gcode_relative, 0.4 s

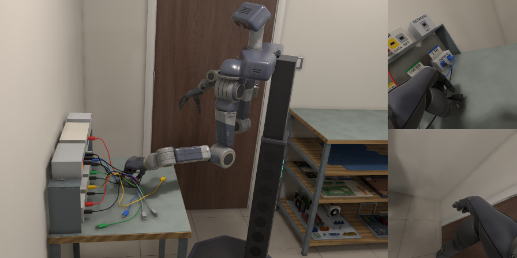R 390 -279 133, 0 0 -100, 100 0 0, 96, tips 15 -12 123, 21 106 124, 4 106 125, -13 107 122, -28 104 102. L 418 401 27, 32 -16 -93, -93 14 -34, 11, tips 15 -29 125, 15 -66 125, 6 -43 74, -10 -40 66, -21 -39 59. Base. Camera -224 1760 834, 26 -90 -36, -95 -30 8

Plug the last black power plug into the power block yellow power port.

T2 G91 G1 X0.0 Y0.0 Z0.0 A0.0 B0.0 C0.0 S2.7
T2 M100 (thumb) 0.1 -6.2 0.0
T2 M100 (index) 0.7 5.3 0.1
